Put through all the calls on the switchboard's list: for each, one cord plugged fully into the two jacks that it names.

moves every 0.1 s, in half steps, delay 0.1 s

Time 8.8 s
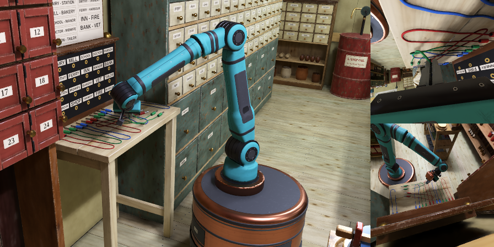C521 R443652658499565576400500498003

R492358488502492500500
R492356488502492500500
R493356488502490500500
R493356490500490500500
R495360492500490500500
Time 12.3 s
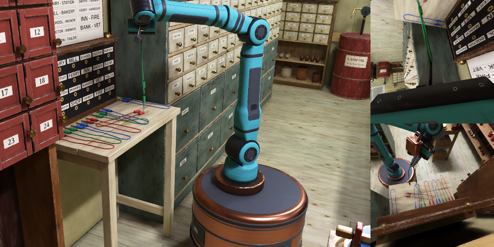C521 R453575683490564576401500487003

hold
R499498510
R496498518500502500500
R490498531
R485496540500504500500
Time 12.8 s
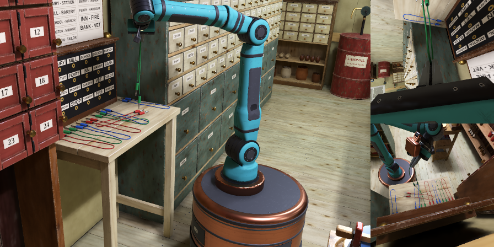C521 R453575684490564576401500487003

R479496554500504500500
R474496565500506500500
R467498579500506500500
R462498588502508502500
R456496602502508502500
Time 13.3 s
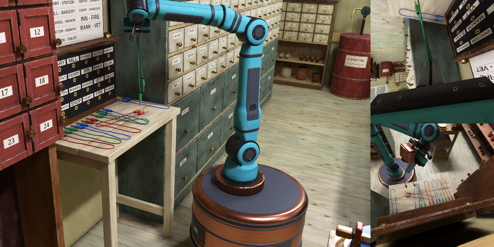C521 R447575697494565576400500491003

R452496612502510502500
R447496618500510500500
R446498621500510500500
R449498616500510500500
R454496609502510500500
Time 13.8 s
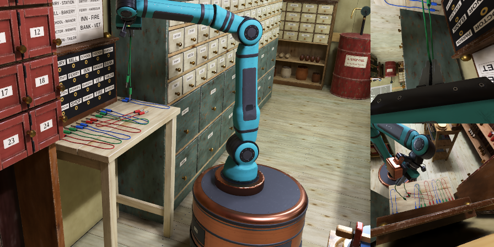C521 R437575717498565576400500497003

R458498597502508500500
R464496586502506502500
R471498572502506502500
R475496558
R483496546500504500500
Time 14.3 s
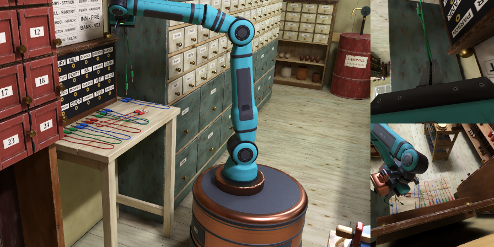C521 R429575735502564577400500503003

R487500534
R493520522500502500500
R496542510
R504564504
R510576498
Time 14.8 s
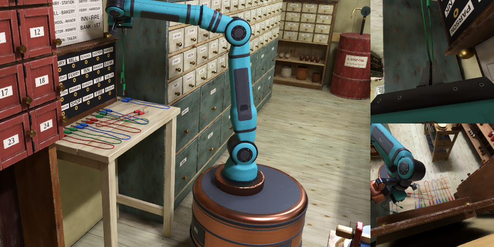C521 R427579740503564577400500504003

R528576491
R545572482
R569570471
R586570462
R598574456
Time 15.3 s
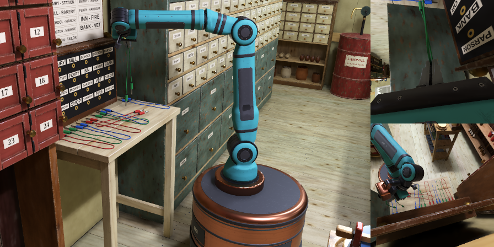C521 R433593737503564577400500504003

R606578454
R610580451
R612582451
R612582451
R610584453
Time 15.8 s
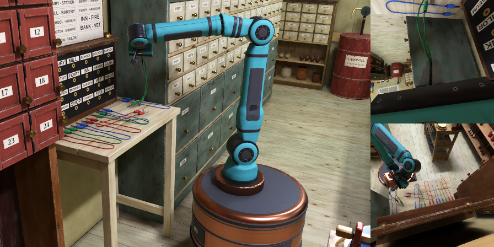C521 R453609728503564577400499504003

R608588454
R604594456
R598600456
R592606458
R587610462
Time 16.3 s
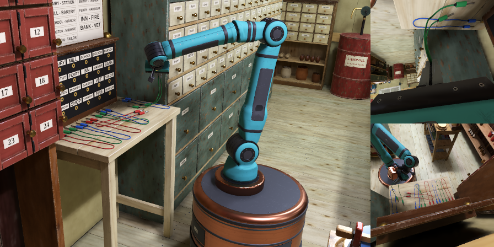C521 R475629718503564577400499504003

R583616465
R579618465
R579620465
R575618467
R573612469
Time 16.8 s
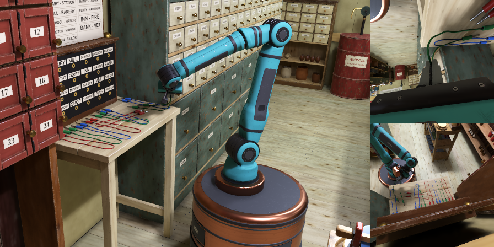C521 R490652711503564577400499504003

R563598473
R553580478498500500512
R535552485
R522526491498500500519
R512494496
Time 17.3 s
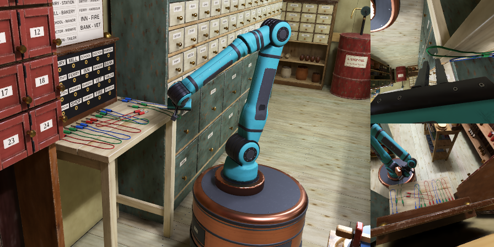C521 R499667707503564577400499504024

R506468498
R504450500
R502446500
R500456500
R502470500
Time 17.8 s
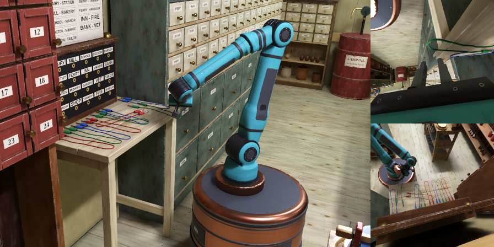C521 R500661707503564576400499504026

hold
hold
hold
hold
R478496491500504500500
R451494480500506500500
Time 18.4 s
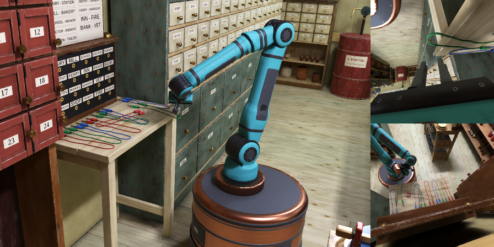C521 R500658707503564576400500504026

R416494466500510500500
R391494454500512500500
R376492448500514500500
R369492445500514500500
R366492443500514500500
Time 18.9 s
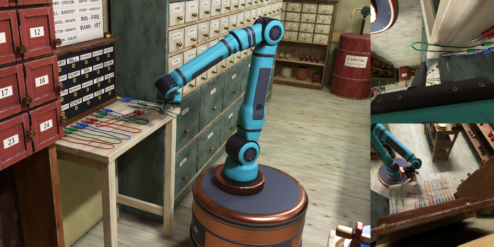C521 R482657700509564576401500511026

R366492444500514500497
R365492445500514500500
R366490447500516500500
R366490445500516500500
R366490446500514500500
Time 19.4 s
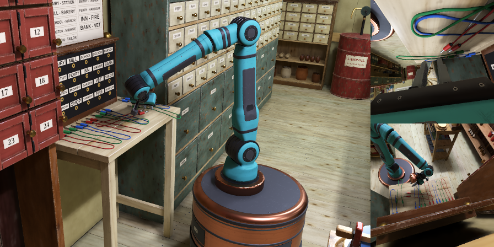C521 R459656690516564575402500520023

R366492445500514502500
R367492445500514502500
R367492445501514502500
R366490447500514500497
R366490448500514500500
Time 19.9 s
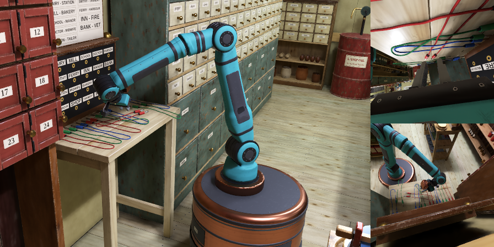C521 R432654679523564573405500530023

R369494449500516500500
R381510451500516500500
R398528457501516502500
R430544470501514502500
R460550483501510502500
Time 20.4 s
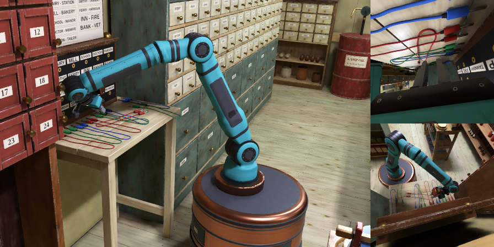C521 R407655669531564570408500540020

R483540492500508500500
R496526497
R500512500500502500500
R503504501
hold
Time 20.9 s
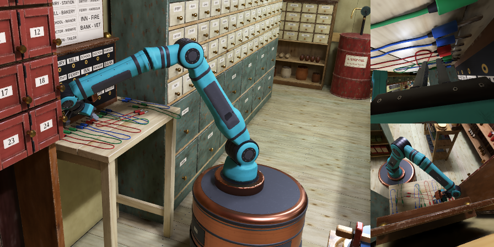C521 R402662666534564568411500545020

hold
hold
R513506516500500500497
R523516529500500500496
R527526536
R525530532
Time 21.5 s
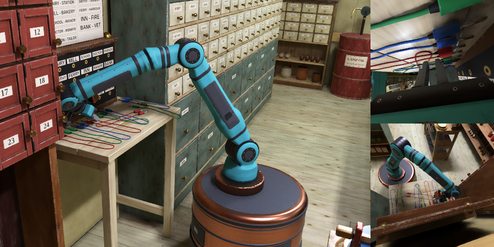C521 R403664668534564569411500545016

R516526523
R511520513
hold
hold
hold
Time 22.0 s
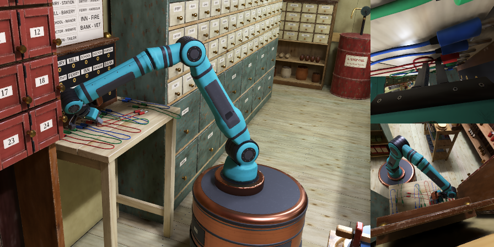C521 R406669672534564569411500545016

R503498501500500500484
hold
hold
hold
hold
hold
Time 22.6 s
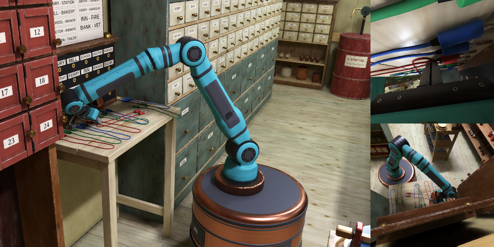C521 R406669672535564569411500545002

R516480501500496500500
R532462497500492500500
R553444489500486500500
R567436479499480503500
R579442461498472501500
R588448445500466500500
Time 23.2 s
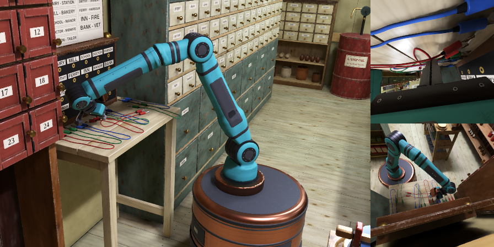C521 R413662670529564571407500538002

R588452428500460500500
R584452417500458500500
R572446408500456500500
R561438401500458500500
R551434395500458500500
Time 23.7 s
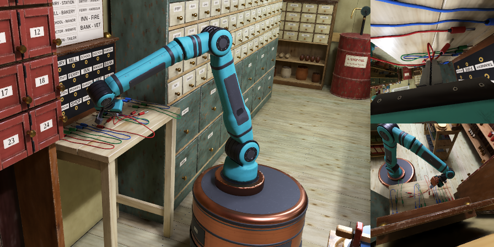C521 R429652656509564576401500512001

R547428395498458500500
R543416406498460500500
R538402423498466500500
R528386454500476500500
R518376484
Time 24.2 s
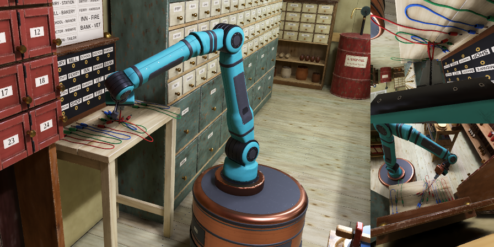C521 R438635637488564576401500484001

R509366508
R509364520
R508370534
R509382550
R512406578
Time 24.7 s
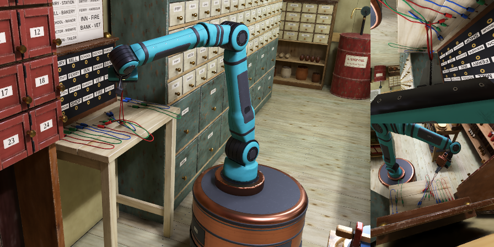C521 R439613639486564575402500482001

R514434598
R516456613
R517468619
R516472621
R516474621
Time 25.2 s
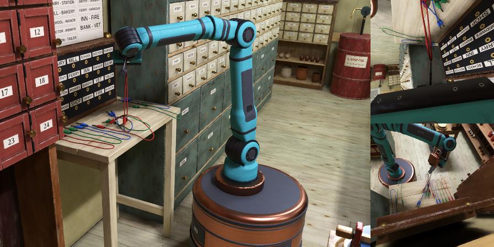C521 R441602658486564575402500482001

R516470613
R514462598
R509444571
R506426542
R505410519
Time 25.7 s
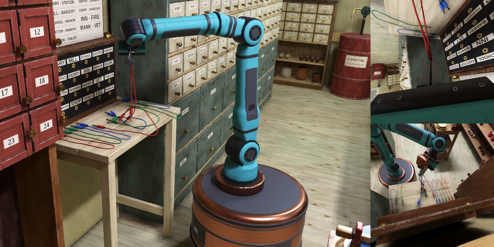C521 R443595677486564575402500482001

R503404507
R504412503
R504424503
R504446503
R504464503
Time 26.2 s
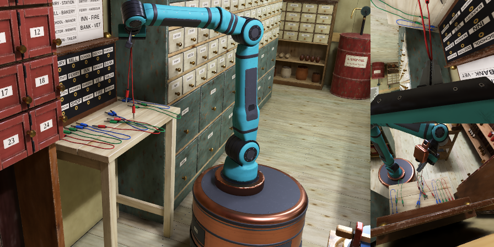C521 R443579679486564575402500482001

hold
hold
R502496500
hold
hold
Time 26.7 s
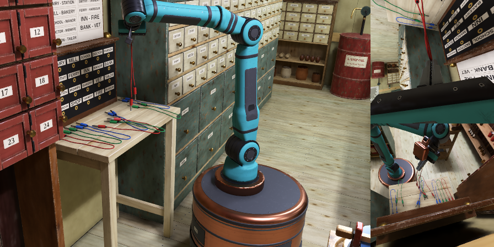C521 R443576679486564575402500482001

hold
hold
hold
hold
hold
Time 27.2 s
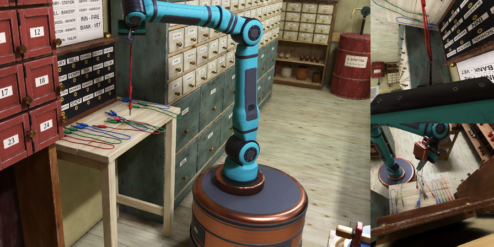C521 R443576679486564575402500482001

hold
hold
hold
hold
hold
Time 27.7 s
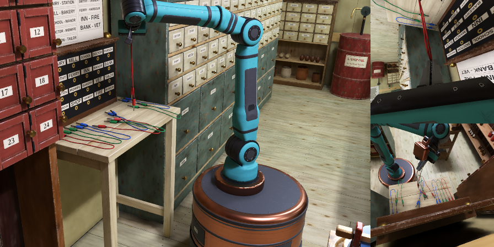C521 R443576679486564575402500482001

hold
hold
hold
hold
hold
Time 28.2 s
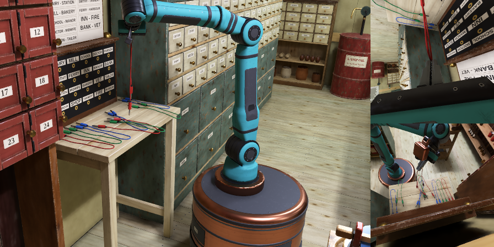C521 R443576679486564575402500482001

hold
hold
hold
hold
hold
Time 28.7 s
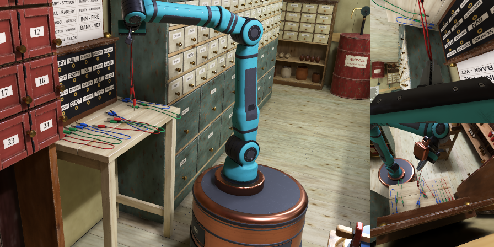C521 R443576679486564575402500482001

hold
hold
hold
hold
hold
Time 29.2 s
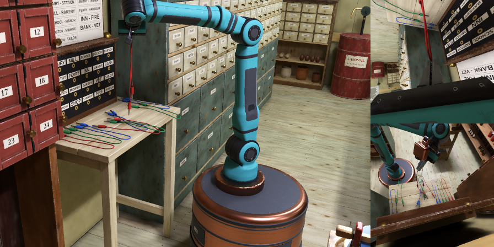C521 R443576679486564575402500482001

hold
hold
hold
hold
hold
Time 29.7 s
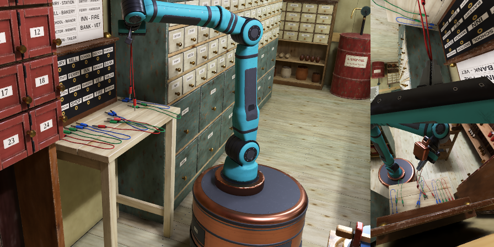C521 R443576679486564575402500482001

hold
hold
hold
hold
hold
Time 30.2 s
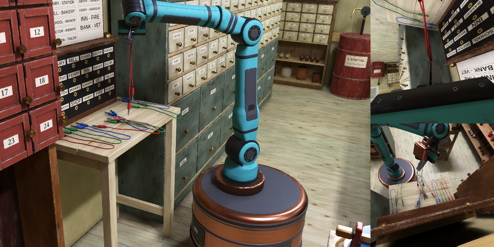C521 R443576679486564575402500482001

hold
hold
hold
hold
hold
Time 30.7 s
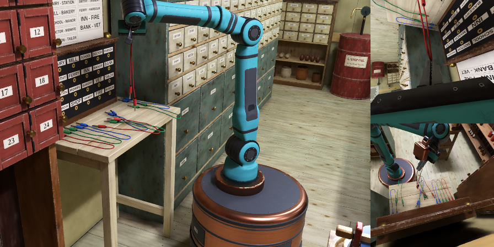C521 R443576679486564575402500482001

hold
hold
hold
hold
hold
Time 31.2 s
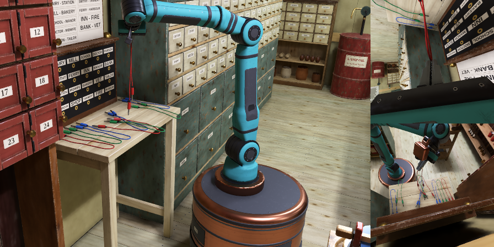C521 R443576679486564575402500482001

hold
hold
hold
hold
hold
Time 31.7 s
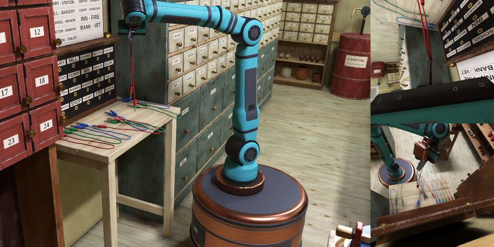C521 R443576679486564575402500482001

hold
hold
hold
hold
hold
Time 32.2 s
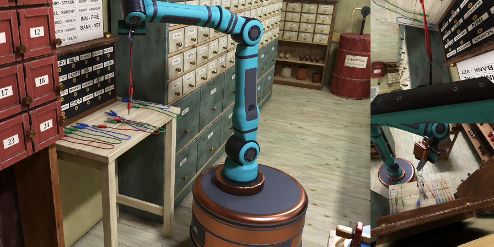C521 R443576679486564575402500482001

hold
hold
hold
hold
hold
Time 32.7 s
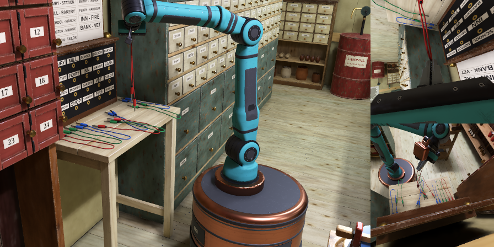C521 R443576679486564575402500482001

hold
R495498517500502500500
R483498537500506500500
R465498567500510500500
R452498589500514500500
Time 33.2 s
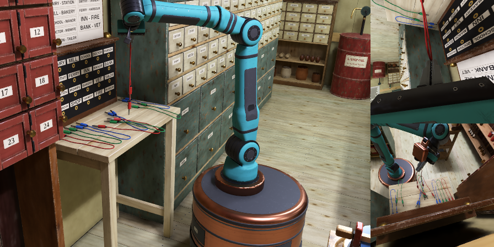C521 R441576681487564576401500483001

R443496604500516500500
R440496611500516500500
R438496613500516502500
R439496615500516502500
R439496614502516502500
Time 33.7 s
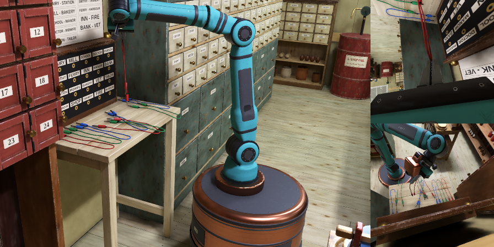C521 R430576701495565576400500494001

R440496611502516500500
R447496596502514500500
R457500578502512500500
R475520550
R489544526
